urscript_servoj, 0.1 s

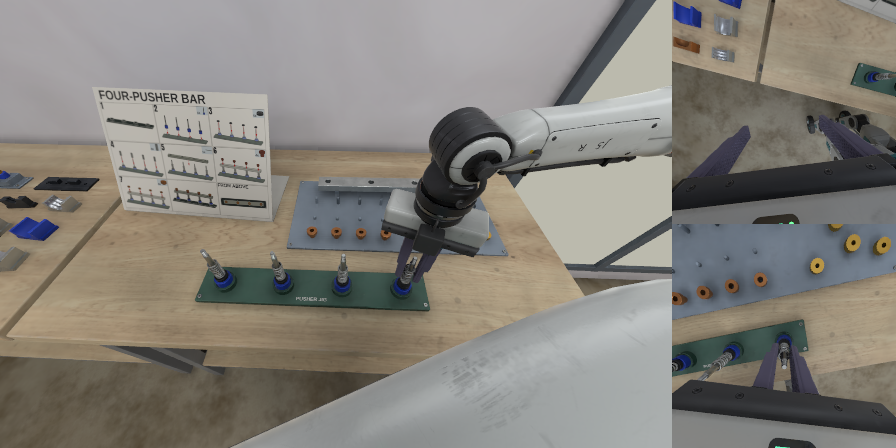R joints 104 64 -104 139 -87 84 -64, 302 -229 83, 0 0 -100, -67 -74 0, 21. L joints -12 118 22 97 118 -94 17, 392 442 256, 0 0 -100, 0 -100 0, 128. Torso joints 383. Base. Head -20 50. Camera 142 -26 479, 60 -22 -77, -34 -94 0
servoj([1.8090, 1.1101, -1.8191, 2.4201, -1.5245, 1.4706, -1.1093]) # right
rq_move(213) # right
servoj([-0.2156, 2.0585, 0.3908, 1.6948, 2.0626, -1.6441, 0.2914]) # left
rq_move(0) # left
set_torso([0.383])
set_base([0.000, 0.000, 0.0000])
set_head([-0.3494, 0.8714])

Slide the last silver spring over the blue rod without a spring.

servoj([1.7875, 1.1094, -1.8302, 2.4221, -1.5558, 1.4569, -1.1042]) # right
rq_move(255) # right
set_base([0.000, 0.000, 0.0002])
set_head([-0.3474, 0.8711])
